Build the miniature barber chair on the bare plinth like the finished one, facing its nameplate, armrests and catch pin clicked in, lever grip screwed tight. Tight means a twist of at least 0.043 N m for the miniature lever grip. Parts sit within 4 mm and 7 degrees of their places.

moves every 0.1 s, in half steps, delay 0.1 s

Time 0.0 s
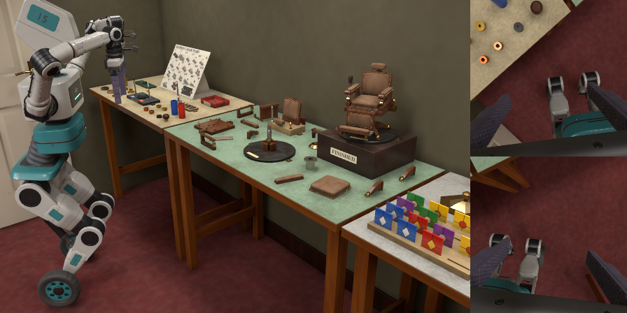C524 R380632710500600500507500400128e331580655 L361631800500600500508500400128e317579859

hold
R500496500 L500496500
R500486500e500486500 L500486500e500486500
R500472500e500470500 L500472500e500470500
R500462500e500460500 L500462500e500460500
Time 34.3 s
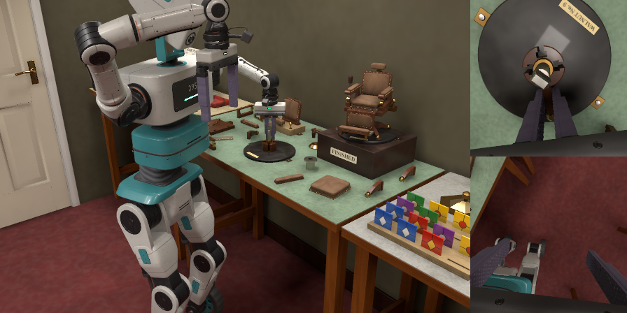C524 R493596538500600500450500414128e421544520 L538685703500600500401500516013e486599755

L500500500
hold
hold
hold
L500500500500500500519
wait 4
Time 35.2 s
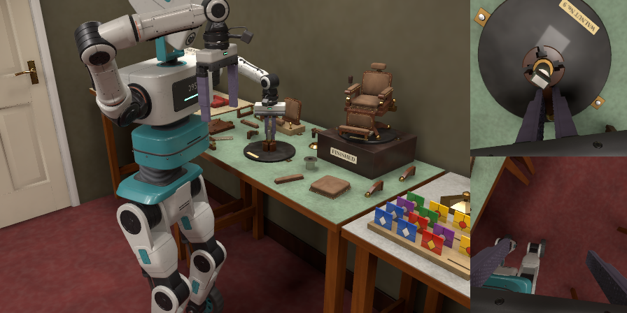C524 R493596538500600500449500414128e421544520 L538685703500600500401500515019e486599755

hold
hold
hold
L500488500
L500474500
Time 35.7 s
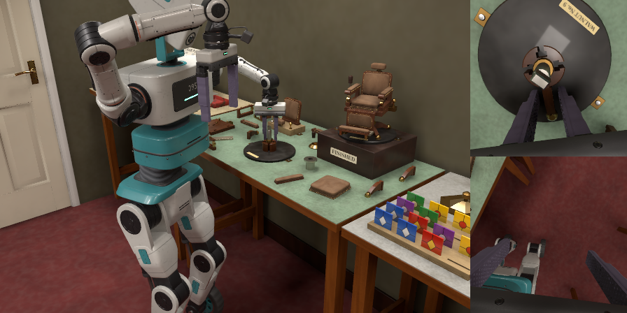C524 R493596538500600500449500414128e421544520 L538685703500600500401500515032e486599755

L500460500
L502452504500498500500
L519450527500484500500
L538454551500468500500e492508501
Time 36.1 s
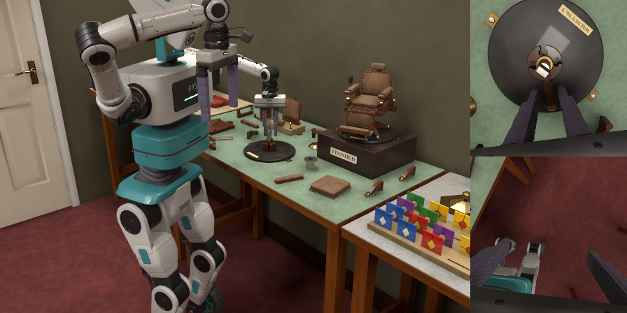C524 R493596538500600500449500414128e421544520 L538675704500600500401500513032e484599755

L549470569500458500500e497510500
L553486576500454500500e506504500
L555494577500452500500e511502499
L555496577500452500500
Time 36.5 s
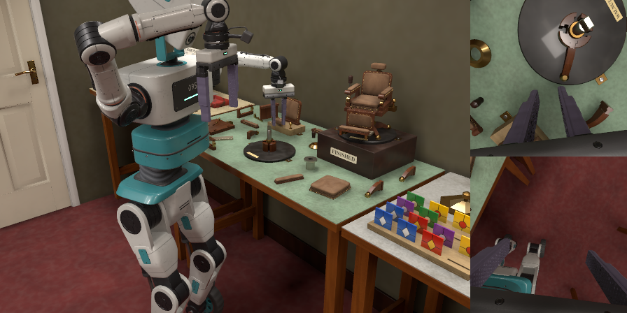C524 R493596538500600500450500414128e421544520 L549670719500600500402500481032e483600755

L555500577501452498500
L553506576503454500500
L544510559503462500500
L531512543501474498500
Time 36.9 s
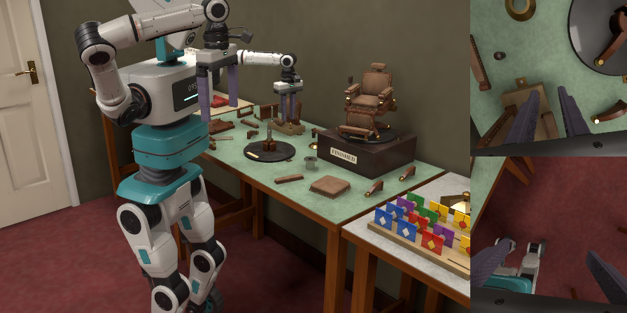C524 R493596538500600500449500414128e421544520 L561670735499600500415499448032e488600754

L514508523501486498500
L505502507
hold
hold
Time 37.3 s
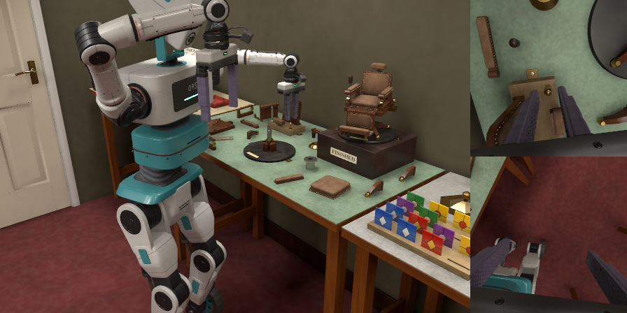C524 R493596538500600500449500414128e421544520 L564671739500600500420500440032e491600754

L499512502
L498524506
L498532506e499506502
L500536503e502506501
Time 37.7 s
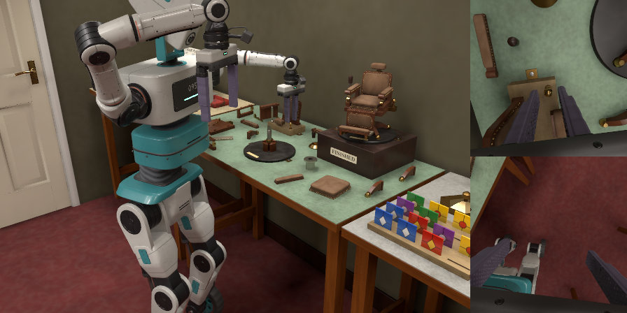C524 R493596538500600500449500414128e421544520 L564675740500600500420500441032e490600754

L500532500e502502501
L500522500e504500501
L500514500e500502500
hold
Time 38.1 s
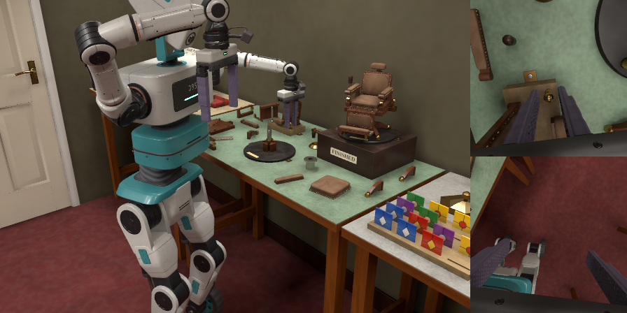C524 R493596538500600500450500414128e421544520 L564681740500600500420500441032e491600754

L500502500
L500500500500500500468
hold
hold
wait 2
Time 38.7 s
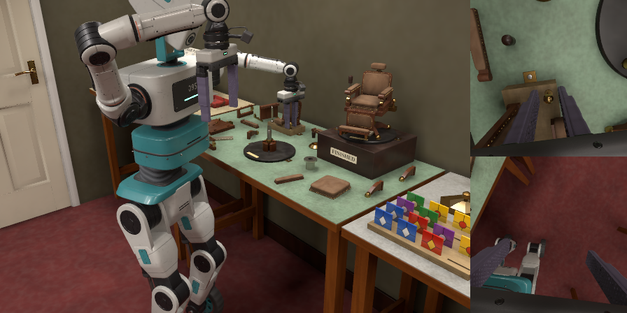C524 R493596538500600500449500414128e421545520 L564681740500600500419500441032e491601754

hold
hold
hold
L500490500
L500480500
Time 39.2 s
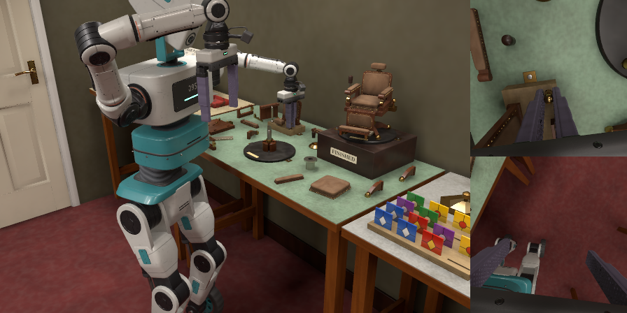C524 R493596538500600500449500414128e421545520 L564681740500600500419500441014e491601754

L500472500
L498464496
L492450469
L484440439
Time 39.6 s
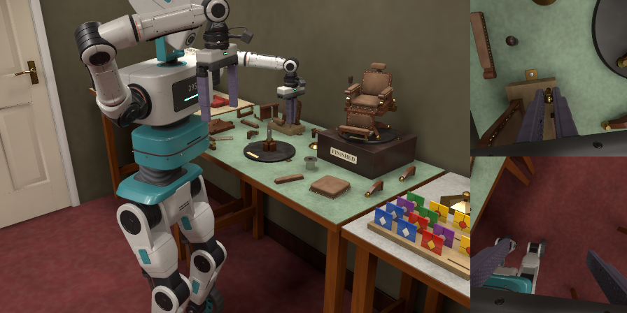C524 R493596538500600500449500414128e421545520 L564675740500600500419500441014e490600754

L479448418
L475460407e514504499
L476468402e521508497
L476472402e529504494
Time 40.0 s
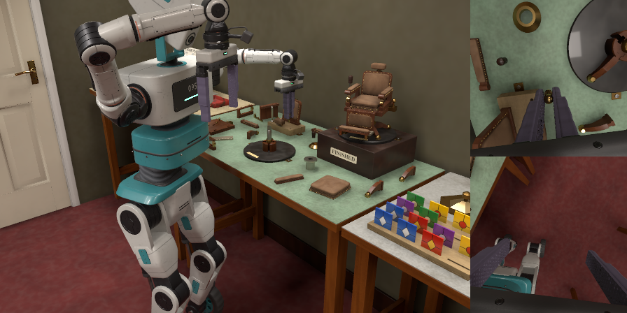C524 R493596538500600500450500414128e421544520 L559664723500600501420501441014e491600754

L476472402e539504492
L478472401
L475474401
L475478404
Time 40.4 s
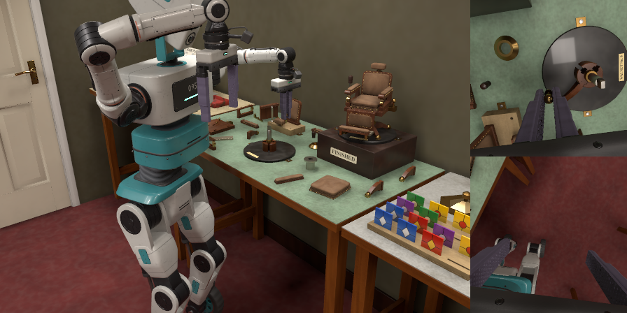C524 R493596538500600500449500414128e421544520 L554658702500600501420501441014e499601752

L480484422
L485490444
L492494472
hold
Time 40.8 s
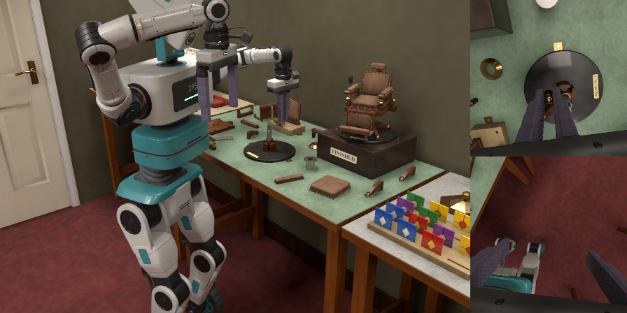C524 R493596538500600500449500414128e421544520 L549654685500600501419501441014e510600747

L500500500
hold
B500500499
B500500491
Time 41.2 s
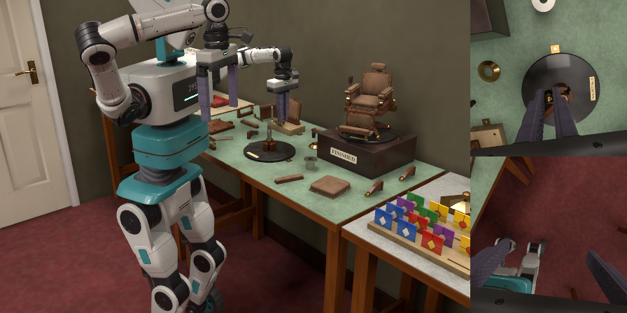C524 R493596538500600500449500414128e421544520 L549654684500600500420500441014e511600747

B500500476
R498500499 L501500498 B500500459
B500500445
L500500497 B500500437
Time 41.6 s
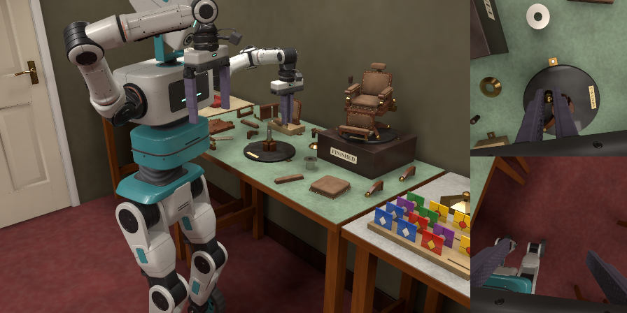C524 R484596533500600500442500419128e414544521 L553654673500600500414500448014e519600742

R498500499 B500500435
B500500438
B500500445
B500500457
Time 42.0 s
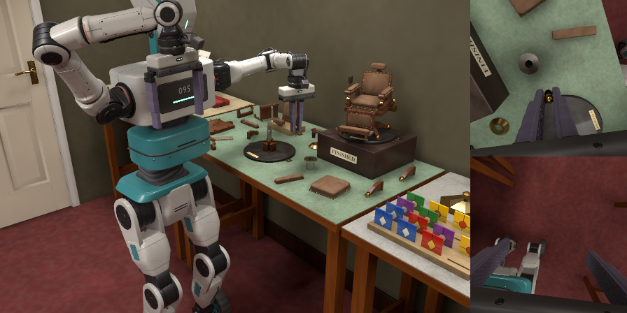C524 R464596525500600500427500431128e393545527 L559654649500600501406500466014e539600723

R502500501 B500500473
L500500503 B501500490
R503500503 B509500500
B524500502
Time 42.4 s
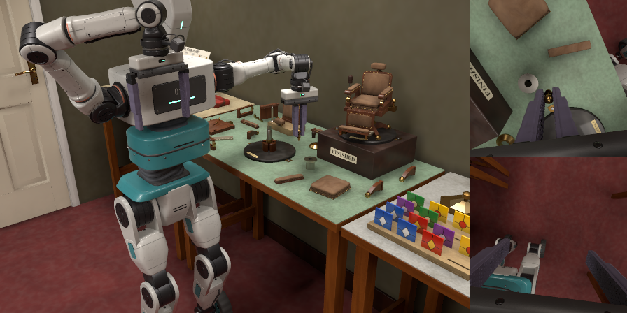C524 R457596523500600500423500436128e383545531 L560654641500600501404500472014e546600713

B539500500
B549500499
B555500499
B556500500
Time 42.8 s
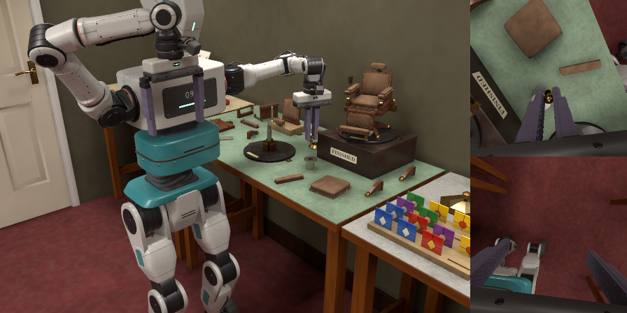C524 R469596510500600500423500436128e393544520 L572654627500600500404500472014e556600702

B551500500
B542500500
B530500500
B514500500
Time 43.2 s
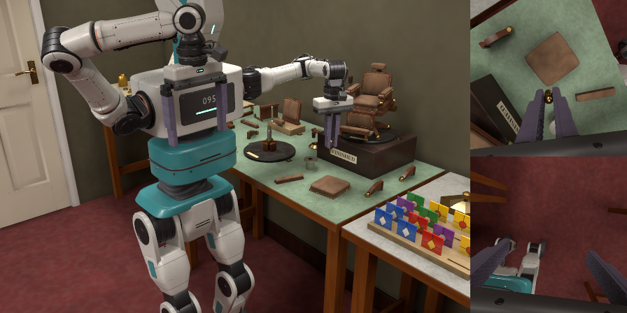C524 R482597493500600500423500436128e408544503 L585654611500600501404500472014e570600685

B502500502
B498500506
B499500512
B500500518
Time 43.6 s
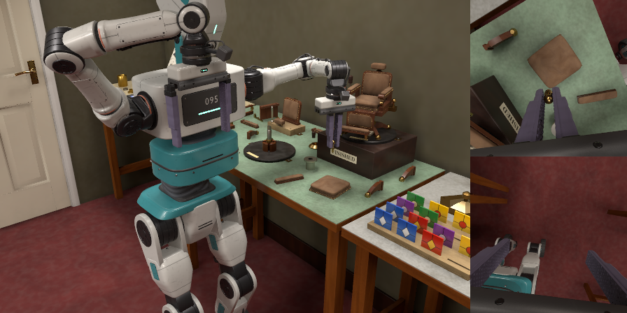C524 R484596493500600500424500435128e411544499 L586654612500600500404500471014e572600683

B500500523
L500498503 B500500529
B501500534
R503500500 B501500539
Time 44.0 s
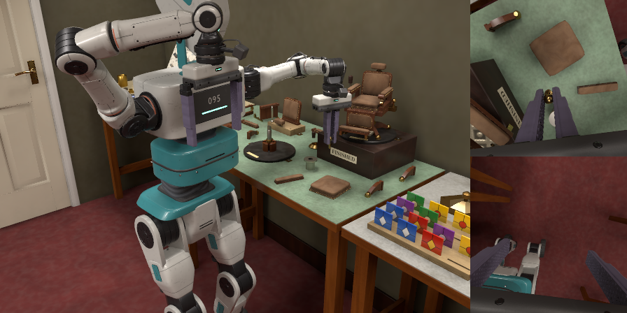C524 R493596495500600500429500430128e418544496 L585654621500600500407500463014e565600691

L500502500 B500500544
B500500549
B500500554
B500500558
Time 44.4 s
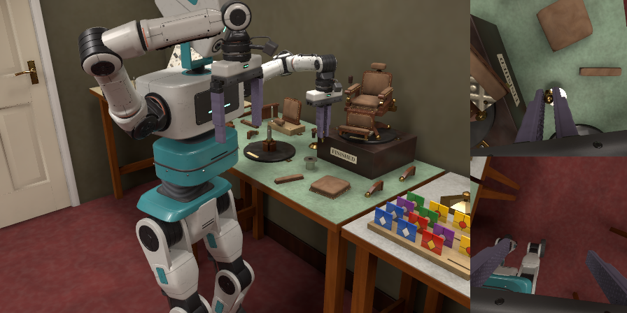C524 R507596500500600500439500420128e432544491 L581654638500600500413500451014e552600704

L500500500 B500500562
B500500566
B500500569
B500500572
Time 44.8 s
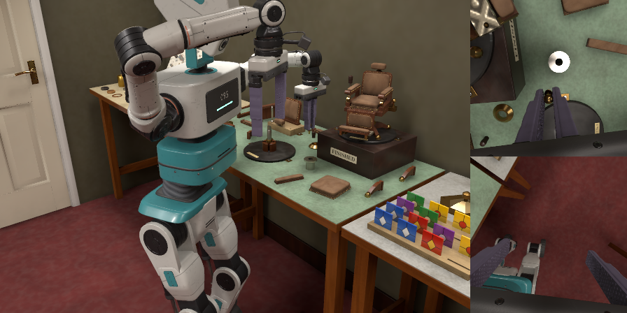C524 R526596511500600500456500410128e453544488 L571654661500600500424500435014e531600719

B500500575
R502500501 B500500578
L499500502 B500500580
B500500581
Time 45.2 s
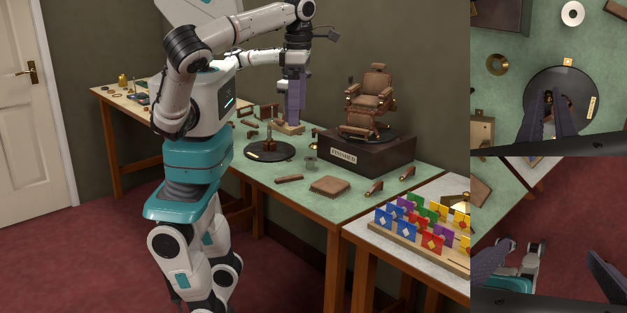C524 R545596529500600500478500402128e479544489 L554654685500600500441500419014e502600732

B500500583
B500500584
B500500585
B500500585
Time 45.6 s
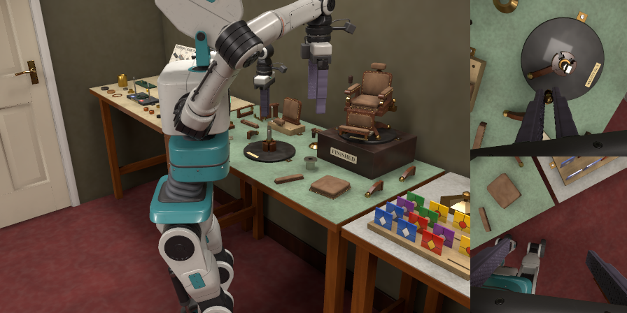C524 R561596552500600500504500400128e507544497 L529654706500600500464500407014e467600738

B500500584
B500500583
B500500583
B500500582
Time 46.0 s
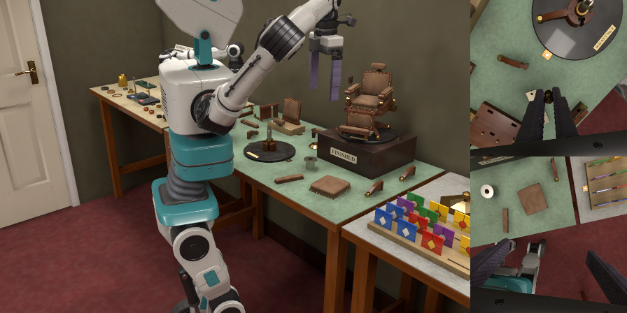C524 R570596579500600500529500404128e532544513 L500654719500600500489500401014e432600735

B500500580
B500500578
B500500576
B500500573
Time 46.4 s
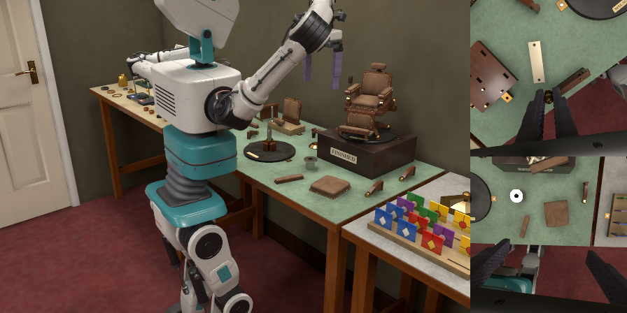C524 R571596606500600500552500414128e551544533 L470654725500600500514500401014e399600723

B500500570
B500500566
B500500562
B500500558
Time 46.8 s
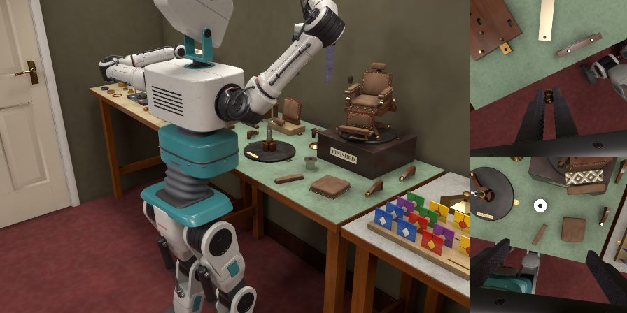C524 R568596629500600500568500427128e564544553 L443654724500600500534500406014e374600707

R500500497 B500500555
B500500550
L502500501 B500500545
B500500540
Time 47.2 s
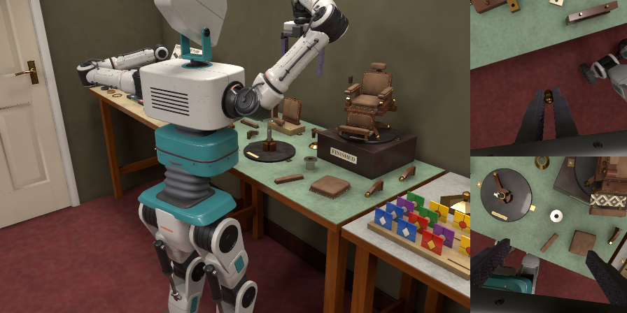C524 R561596646500600500579500439128e570544571 L423654720500600500549500413014e357600691

B500500535
B500500530
L501498498 B500500524
B500500518
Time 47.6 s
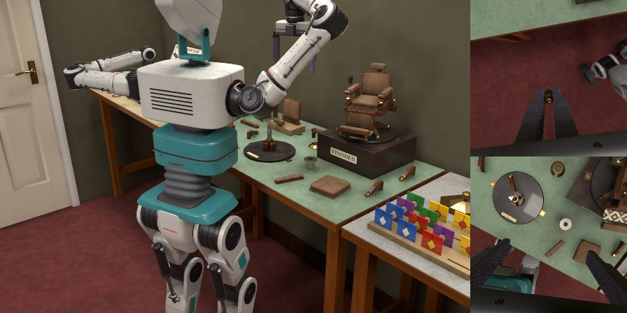C524 R556596656500600500585500448128e573544583 L411654715500600500558500418014e348600679

B500500513
R501500498 L502500501 B500500508
hold
hold
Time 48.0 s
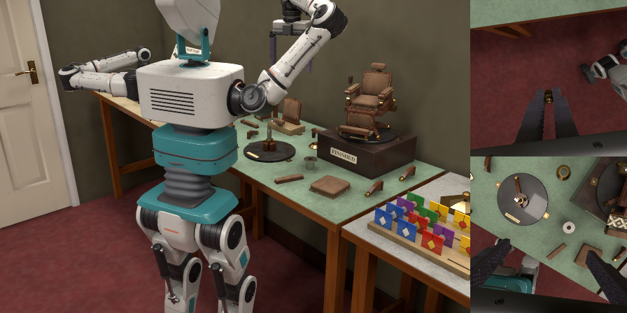C524 R554596659500600500587500451128e573544588 L408654713500600500560500420014e345600674

R513510488500518500493 L519502514
R527522475500540500480e525522474 L540504530
R540532463500558500500e542542467 L558508546
R549540456500572500466e542548457 L573512556
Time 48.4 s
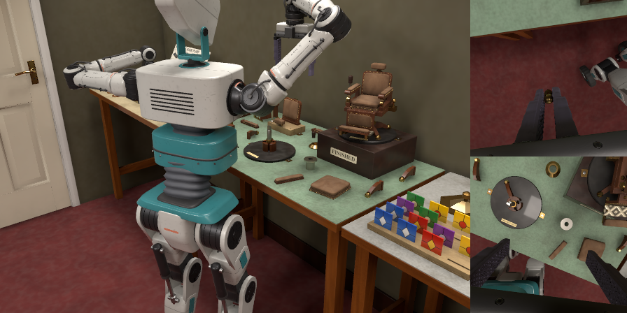C524 R558599655500600500575500434128e576547585 L413654718499600500560500420014e348600680

R552542452500578500500e541552450 L578516560
R552544450499578502460e536554449 L578520560501498498500
R552546450499578502460e533558450 L578524560
R552548450500580500460e528560450 L576528559
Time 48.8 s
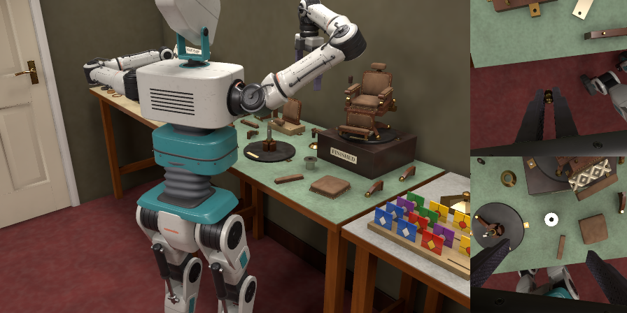C524 R569609644500600500526500404122e585558574 L430659730499600499561500421014e362600697

R552550450498580499460e526568451 L575530560
R552550450498578499465e521570455 L573532559
R553550451500578500500e515572455 L573534559
R552550450500578500487 L572538557
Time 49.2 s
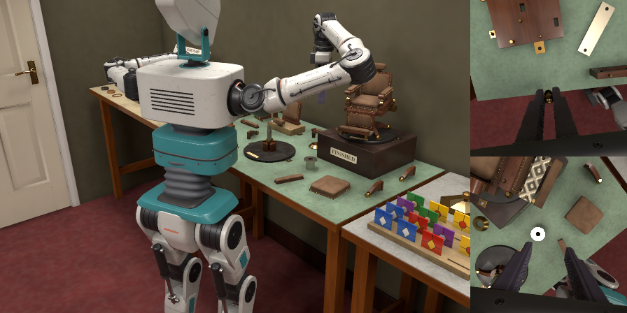C524 R581620633500600500467500406055e590573563 L447665743499600499561500421014e378602709

R552550450497578500500 L566550552503498500500
R551552451497578500490 L554560544
R551552451498580499500 L532550528
R552554450498580499500 L509530511
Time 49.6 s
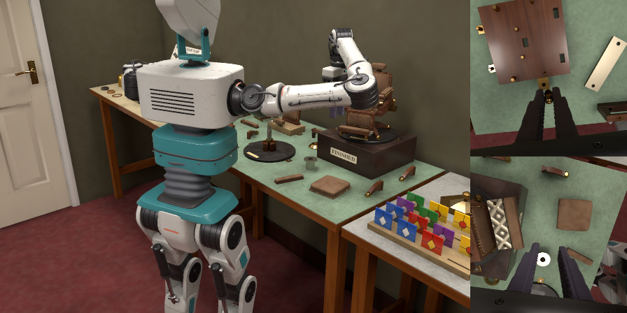C524 R592632622499600500419499441032e591588553 L461677753499600499562500421014e395607715

R552562450500578500500 L499512502
R551570451500576500500
R549578453498574499500e476550458
R547582456498572499500e473534458
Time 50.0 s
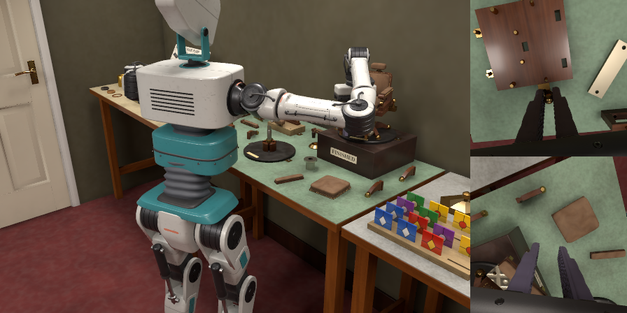C524 R603646611499600500400499497032e588604544 L461679754499600500562501421014e396608716

R545584457498570499500e473524461
R548586457500568497500
R547586456500568497500
R544582459500566500500
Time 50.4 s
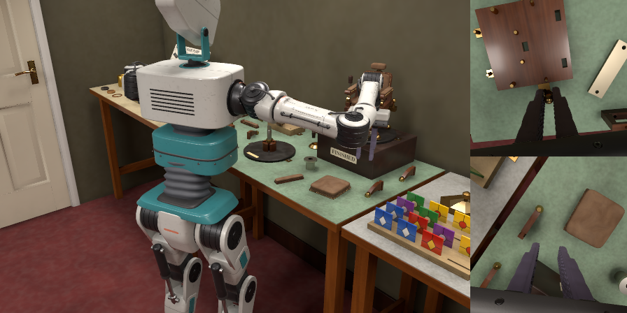C524 R613665601499600500412500548032e582610536 L461679754499600500562500421014e396608716

R535566466500554500500
R527548475500538497500
R513524488500520497500
hold
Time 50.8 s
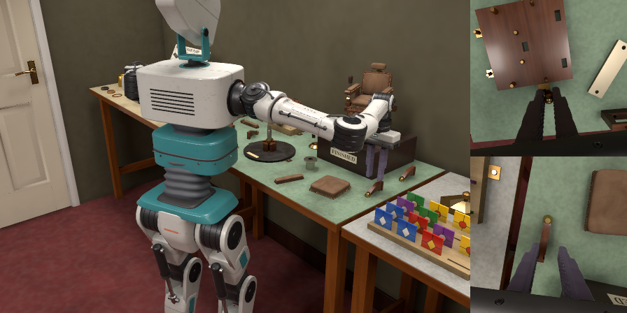C524 R620678594499600500436500576032e579612532 L461679754499600500562500421014e396608716

R500500500
hold
hold
L492500503
L486500507498500499500
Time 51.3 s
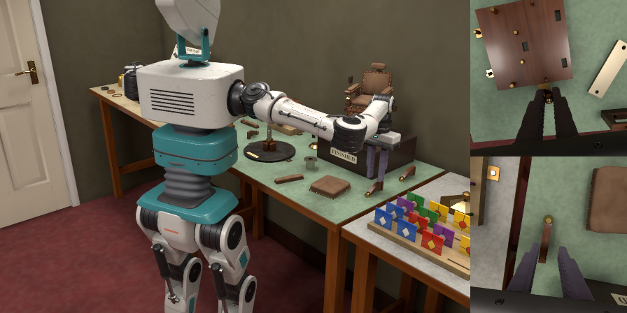C524 R620678594500600500436500577032e579612532 L461679754499600500562501421014e396608716

L488500505
hold
hold
hold
L500502500
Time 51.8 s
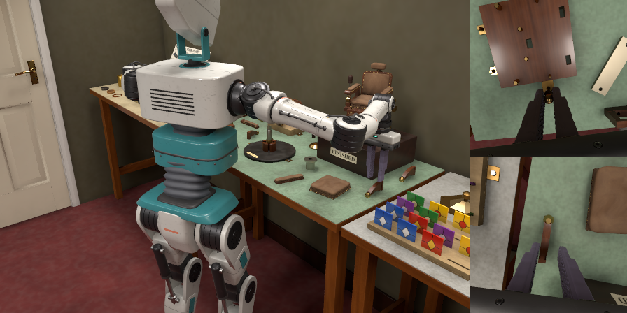C524 R620678594500600500436500577032e579612532 L459679755500600499562500421014e395608715

L500506500
L500510500502500501500
L500510500
L500510500
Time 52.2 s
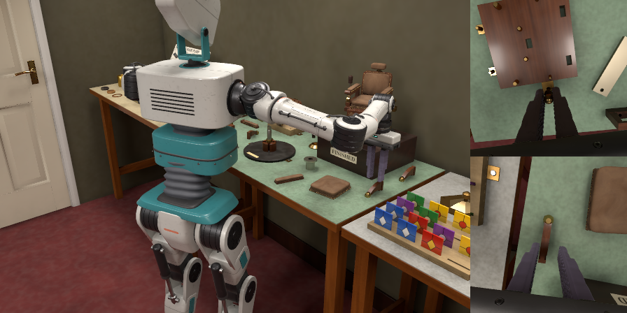C524 R620678594500600500436500577032e579612532 L459681754499600500562500421014e395609715

L499510502
L500508500
L500508500e502494501
Re499510502 L500508500
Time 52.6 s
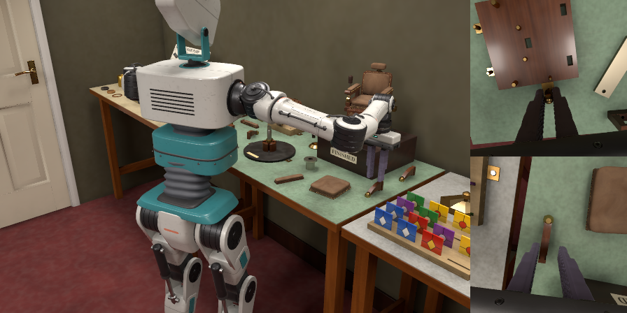C524 R620678594500600500436500577032e579612532 L459683755499600500562501421014e395610715

hold
L500506500
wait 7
L500502500
hold
L502502501
hold
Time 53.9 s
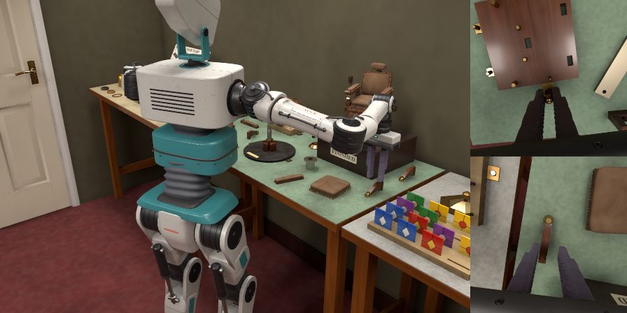C524 R620678594500600500436500577032e579614532 L459683755499600500562501421014e395609715

L499502502
hold
L497502500
L498504499
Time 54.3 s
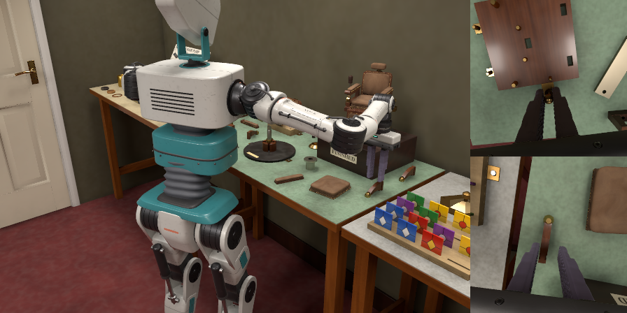C524 R620678594500600500436500577032e579614532 L459683755500600500562500421014e395609715

hold
L497504497499500502500
L500504497
L501504498
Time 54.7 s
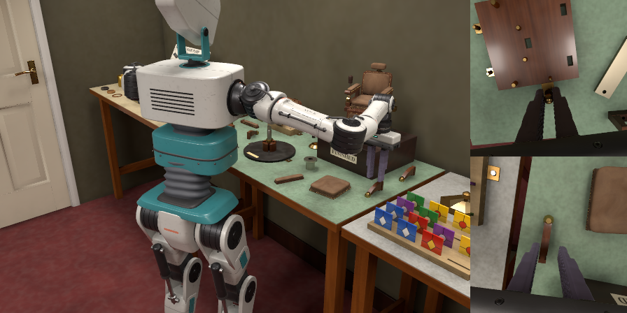C524 R620678594500600500436500577032e579613532 L459683755500600500562501421014e395609715

hold
L502506501
L500506500
hold
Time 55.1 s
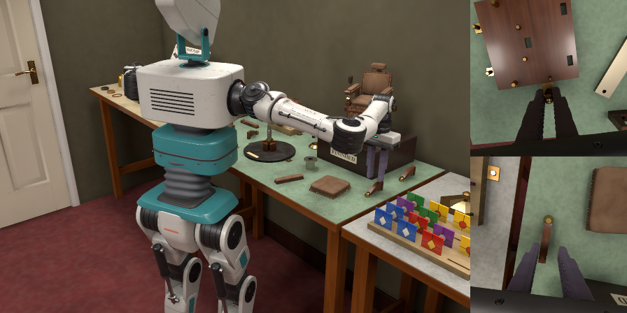C524 R620678594500600500436500577032e579613532 L459683755499600500562501421014e396609715

hold
L500498500
L500488500
L500480500
L500478500
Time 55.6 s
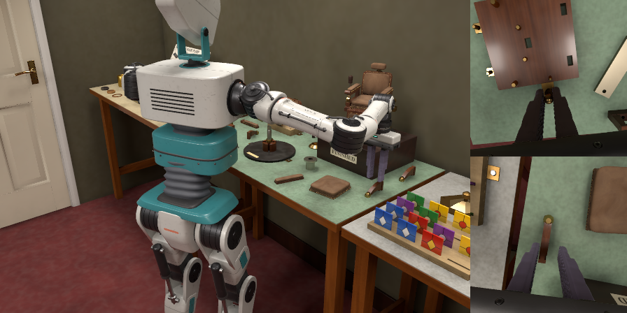C524 R620678595500600500436500577032e579614532 L459682755499600500562500421014e395608715

L500488500
hold
L500500500
hold
hold
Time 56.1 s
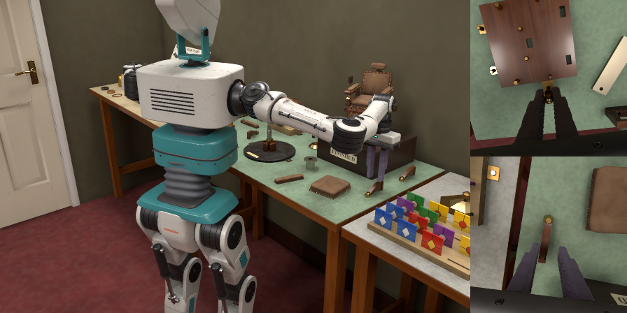C524 R620678594500600500436500577032e579614532 L459679755499600500562500421014e395607715

L500504500
L500508500
L498510499
L500510500
L500510500
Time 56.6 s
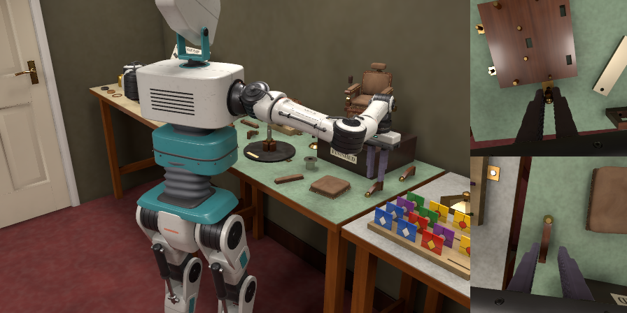C524 R620678594500600500436500577032e579614532 L459681754499600500562500421014e395608715

L500510500
L500510500
L500510500
hold
